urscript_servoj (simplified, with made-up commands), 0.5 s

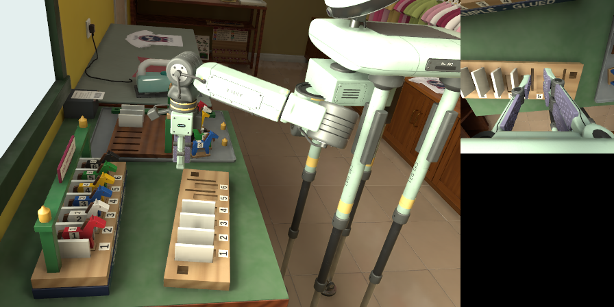R joints -78 112 75 101 65 100 -18, 656 176 993, 0 0 -100, -18 -98 0, 23. Torso joints 603. Base. Camera 756 1028 1524, -23 -83 -50, -97 20 10
servoj([-1.3527, 1.9546, 1.3073, 1.7582, 1.1385, 1.7385, -0.3151])
rq_move(207)
set_torso([0.603])
set_base([0.000, 0.000, 0.0000])

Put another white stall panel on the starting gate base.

servoj([-1.0507, 2.0019, 1.3927, 1.6896, 1.1174, 1.6808, -0.5469])
